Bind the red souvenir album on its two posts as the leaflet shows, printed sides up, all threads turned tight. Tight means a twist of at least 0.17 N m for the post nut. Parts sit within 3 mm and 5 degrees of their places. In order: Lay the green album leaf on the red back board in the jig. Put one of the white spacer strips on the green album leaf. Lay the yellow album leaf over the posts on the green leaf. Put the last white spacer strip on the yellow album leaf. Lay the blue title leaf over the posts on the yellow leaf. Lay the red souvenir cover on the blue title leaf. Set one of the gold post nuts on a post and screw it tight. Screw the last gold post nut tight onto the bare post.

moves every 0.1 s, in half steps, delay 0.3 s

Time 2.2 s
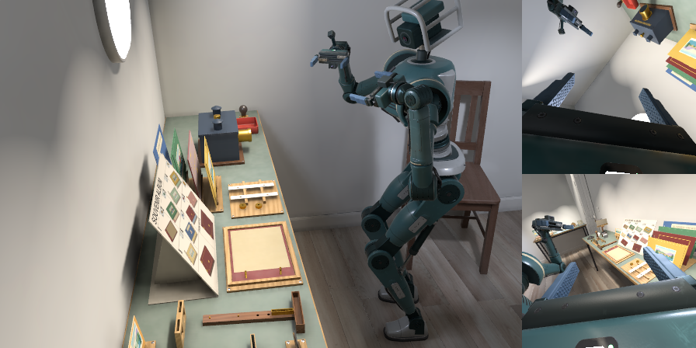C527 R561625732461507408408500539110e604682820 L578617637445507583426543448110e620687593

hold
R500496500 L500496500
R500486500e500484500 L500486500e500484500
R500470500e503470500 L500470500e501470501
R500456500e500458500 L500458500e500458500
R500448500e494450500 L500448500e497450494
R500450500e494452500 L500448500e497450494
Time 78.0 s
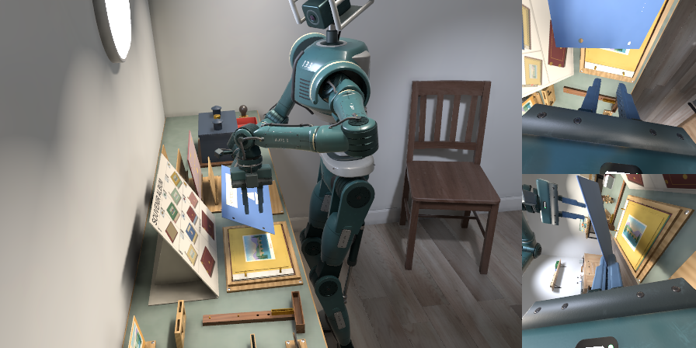C527 R485689615521524405454588512001e510681734 L488680549502598483600499509028e556616531

R516524454508504465500 L502556487489500500500
R516524454506504466500 L502556490489500500500
R512526458506502475500 L502550490489500500500
R509526466503502483500 L502542490490500498500
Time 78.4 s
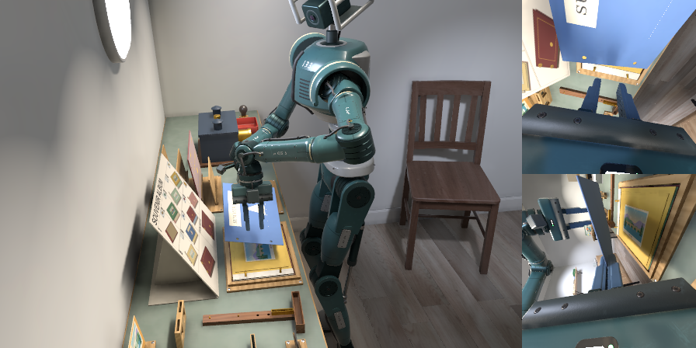C527 R488694605524523406480596519001e510682724 L488692547503597474600500510028e554620531

R503520477500502492500 L502530493
R502514487 L500520497497500500500
R500506494500500500500 L499508499
L500502500
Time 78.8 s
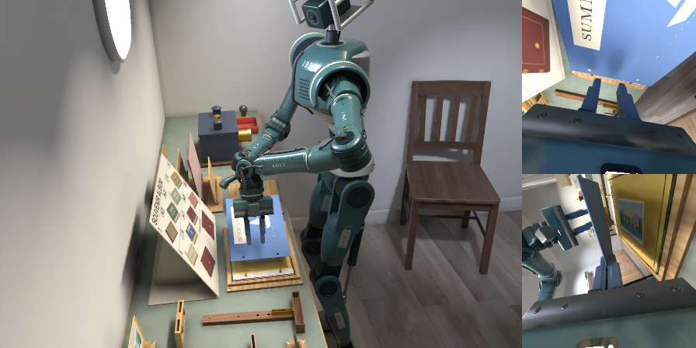C527 R491699597527522406497597522001e511682715 L488702545504594467599500510028e551626532

hold
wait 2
R500500494
R502502487
R506504477
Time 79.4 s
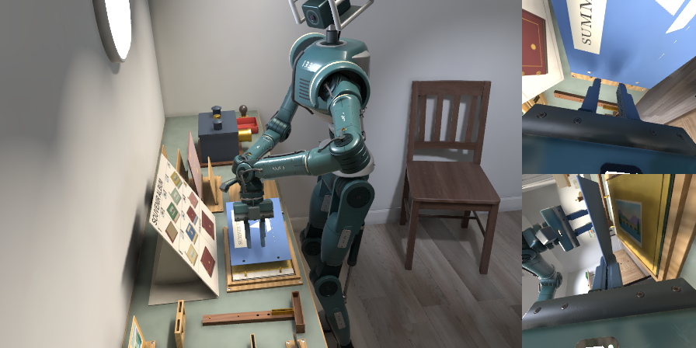C527 R491701595527522406498597522001e512682713 L488704544503594466600500510028e551627532

R506506472
R505506473
R502506482
R500508492
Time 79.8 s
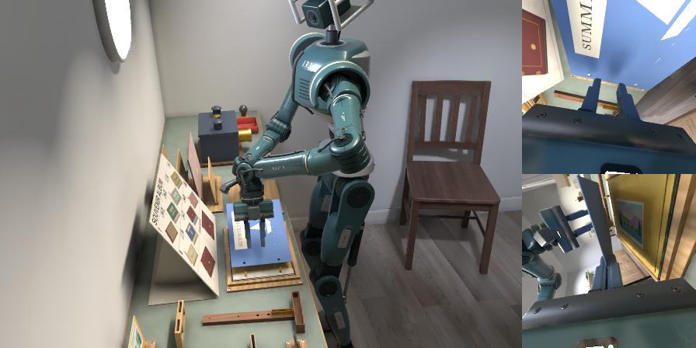C527 R492701593527522406498597522001e512681710 L488704544503594466600500510028e551627532

R500512497
R500516500
R500518500
R500516500
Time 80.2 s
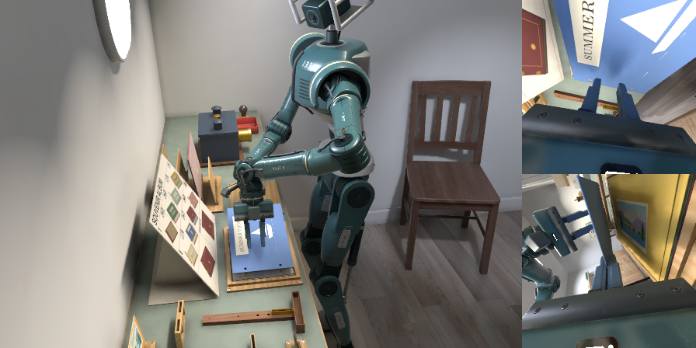C527 R492703589527522406498597522001e512681706 L488704544503594466600500510028e551627532

R500510500
R500506500
hold
hold
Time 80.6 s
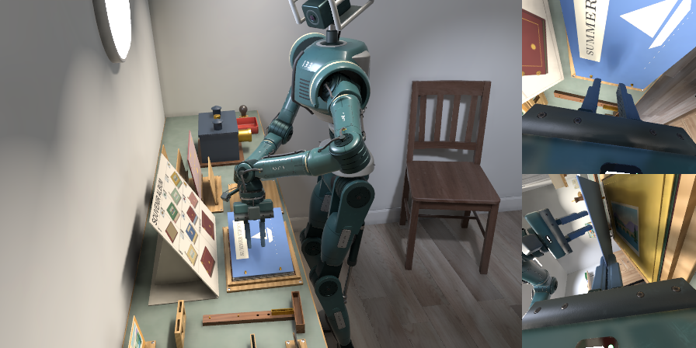C527 R492706589527522406498597522001e513681705 L488704544503594466600500510028e551627532

R501500501500500500540 L500500500499500499512
R501500501500500500540
R499502501500500500540
R499502501500500500540
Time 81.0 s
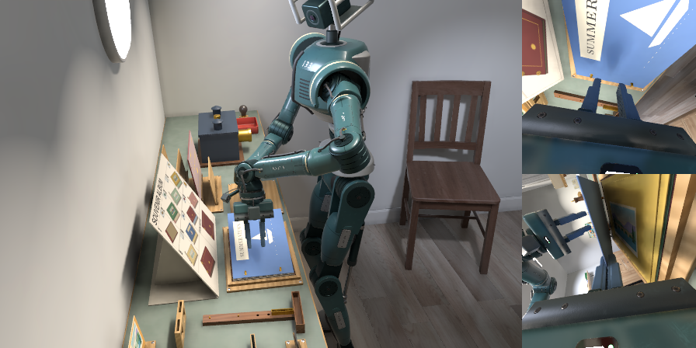C527 R492707589527522406498597522001e513681705 L488704544503594466600500510028e551627532

R500500500500500500536
hold
hold
hold
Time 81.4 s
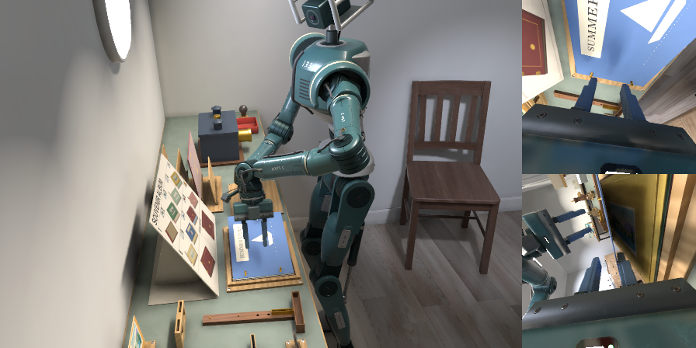C527 R492707589527522406498597522033e514681705 L488704544504594466600499510040e550627533

hold
R499502501
R499506501
R500508503e493498504
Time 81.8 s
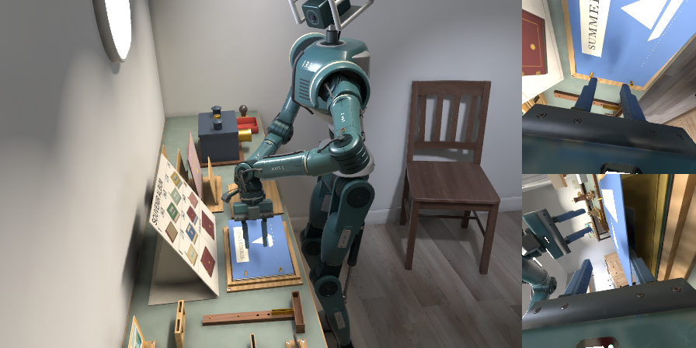C527 R492707589527522406498597522060e514681705 L488704544504594466600499510040e550627533

R500508503e490496507
R497508506
R500506508
R500506514
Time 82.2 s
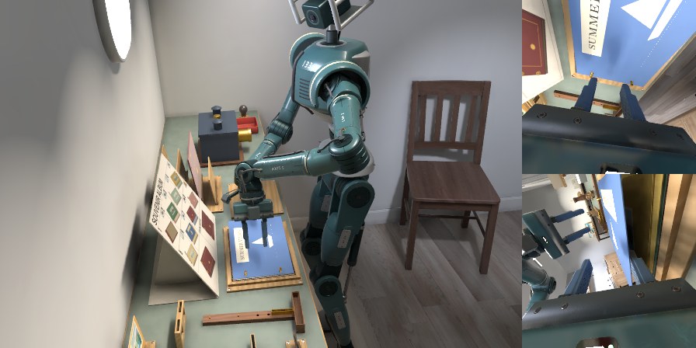C527 R492708589527522406498597522060e513681705 L488704544504594466600499510040e550627533

R498504521 L497498506501500501500
R497502531 L493490521504500501500
R496496540 L487482541508500500500e484500501
R496484548 L478472563514500500500e476506504
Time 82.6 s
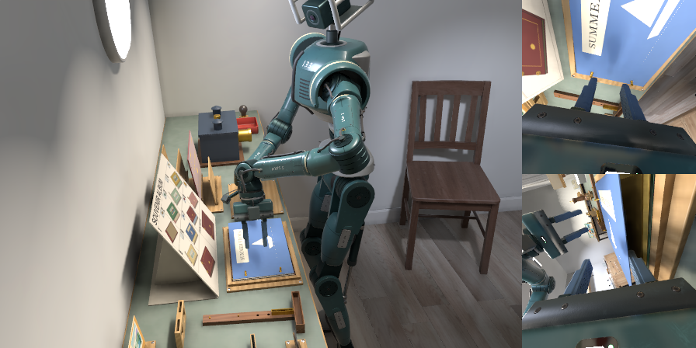C527 R492710591527522406498597522060e513681707 L488704544504594466600499510040e550627533

R495468552 L472464580517500503500
R493452559499500504500 L469460591520500503500
R490442562498500507500 L466456597521500502500
R489442561497498514500 L464454598521500502500
